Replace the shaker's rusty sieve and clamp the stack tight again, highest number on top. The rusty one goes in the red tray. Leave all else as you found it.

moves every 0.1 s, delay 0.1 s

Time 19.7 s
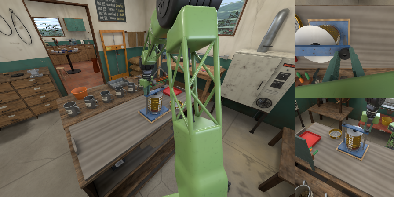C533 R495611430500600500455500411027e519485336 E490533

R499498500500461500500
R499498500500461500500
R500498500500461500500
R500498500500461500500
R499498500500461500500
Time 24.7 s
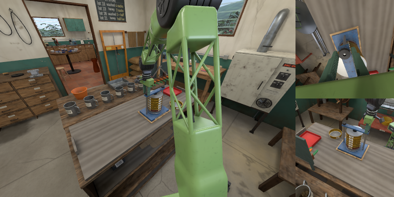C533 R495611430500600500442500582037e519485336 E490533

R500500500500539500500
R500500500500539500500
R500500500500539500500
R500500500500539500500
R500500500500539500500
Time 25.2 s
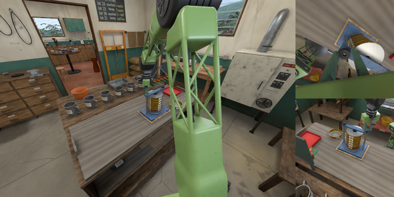C533 R495611430500600500514500599037e519485336 E490533

R500500500500538500500
R500501500500536500500
R500500500500522500500
R500500500500507500500
hold
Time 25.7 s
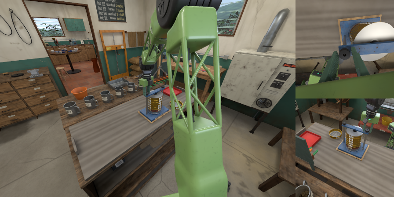C533 R495611430500600500565500576037e519485336 E490533

hold
hold
hold
R500500499
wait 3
R500500500500500500463
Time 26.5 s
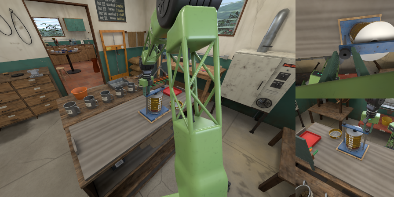C533 R495611430500600500565500576037e519485336 E490533

hold
hold
hold
hold
hold
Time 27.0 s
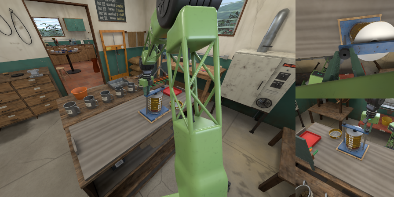C533 R495611430500600500565500576027e519485336 E490533

R499499499500491500500
R499499499500475500500
R499499499500464500500
R499499499500461500500
R499499499500461500500
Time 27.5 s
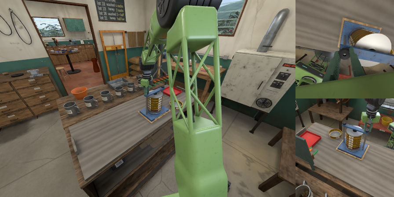C533 R495611430500600500531500595027e519485336 E490533

R499499499500460500500
R499499499500460500500
R499499499500461501500
R499499499500460501500
R499499499500460500500
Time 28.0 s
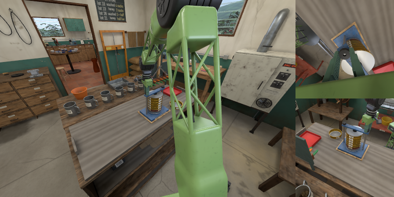C533 R495611430500600500458500591027e519485336 E490533

R499499499500460500500
R499499499500460501500
R499499499500461500500
R499499499500461500500
R499498499500460501500
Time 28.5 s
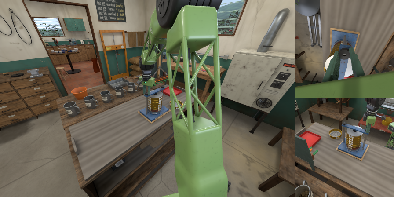C533 R495611430500600500407500537027e519485336 E490533

R499498499500460500500
R499498499500460500500
R499498499500460501500
R500498499500461500500
R500498499500461500500
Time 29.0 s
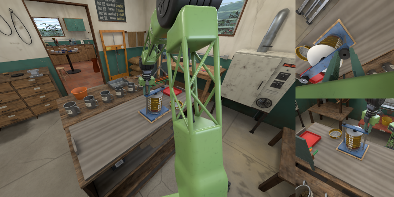C533 R495611430500600500407500463027e519485336 E490533

R499498499499460500500
R500498499500460500500
R500498499500460500500
R500498499499460500500
R500498499500460500500
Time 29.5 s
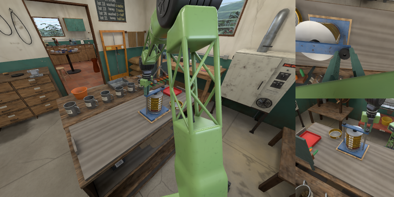C533 R495611430500600500458500409027e519485336 E490533

R500498499500461500500
R500498499499461500500
R500498499500461500500
R500498499500461500500
R500498499500461500500
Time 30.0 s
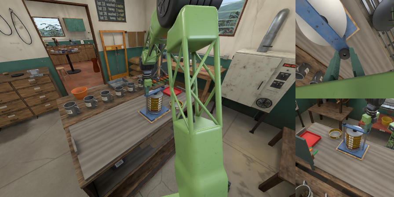C533 R495611430500600500539500408027e519485336 E490533

R500498499500461500500
R500497499500461500500
R500497499500461500500
R500497499500461500500
R500497499500461500500
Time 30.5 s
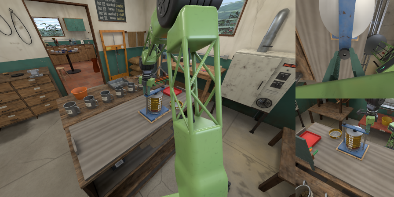C533 R495611430500600500588500453027e520485335 E490533

R500497499500461500500
R500497499500465500500
R500497499500479500500
hold
hold
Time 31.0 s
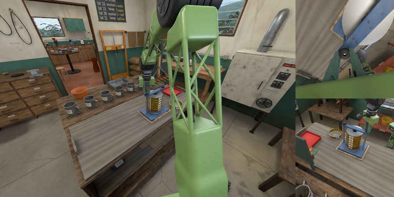C533 R495611430500600500600500507027e520485335 E490533

R500497499500500500510
hold
hold
hold
hold
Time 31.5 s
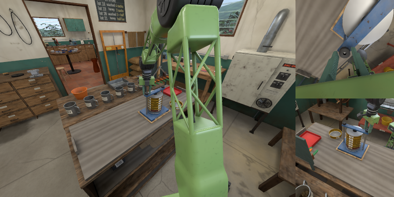C533 R495610429500600500600500508037e520485335 E490533

R500501500500511500500
R500500500500527500500
R500500500500537500500
R500500500500539500500
R500500500500539500500
